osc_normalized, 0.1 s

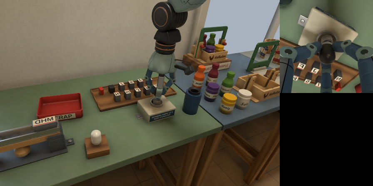R 440 294 88, 1 1 -100, -31 95 1, 20, tips 0 -17 146, 16 10 146, -16 9 146. Base. Camera -115 437 453, 83 -12 -55, -10 -99 6

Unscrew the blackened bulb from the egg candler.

[0.000, 0.003, 0.000, 0.002, 0.002, 0.316, 0.92, 0.000, 0.000, 0.000, 0.000, 0.000, 0.000, 0.001, 0.007, 0.002, 0.000, 0.000, 0.000]
